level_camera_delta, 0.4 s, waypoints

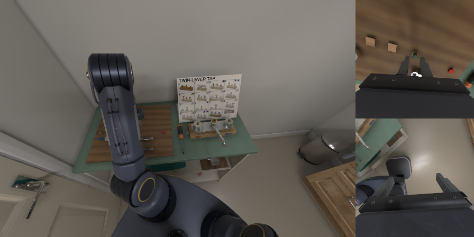R 470 297 99, 0 100 0, 90 0 -43, 110. L -253 651 461, 0 100 0, 96 0 28, 27. Base. Head 25 52. Camera 1583, 0 78 62, 100 0 0

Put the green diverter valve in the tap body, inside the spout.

R500500500500500500500 L502526499499500500500 B500500500
